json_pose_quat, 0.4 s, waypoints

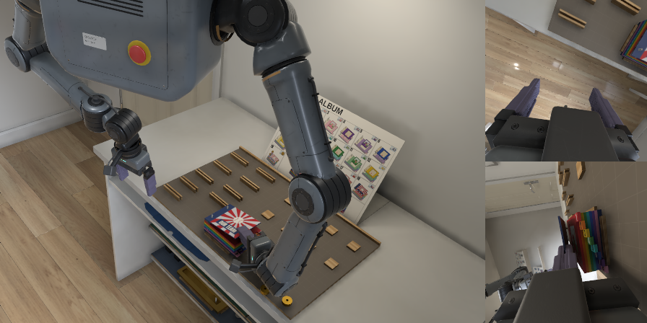R 129 -224 76, 67 73 -15, -7 -14 -99, 2. L 93 84 165, 17 -3 -99, -22 -98 0, 94. Base. Camera -803 -502 1053, 76 24 -60, 36 -93 8
{"right": {"position": [0.129, -0.224, 0.076], "rotation": [0.602, -0.712, 0.262, -0.251], "gripper": 0.002}, "left": {"position": [0.093, 0.084, 0.165], "rotation": [0.007, 0.990, -0.109, 0.086], "gripper": 0.094}, "base": [0.000, 0.000, 0.000]}

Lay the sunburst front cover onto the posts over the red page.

{"right": {"position": [0.129, -0.223, 0.075], "gripper": 0.015}}
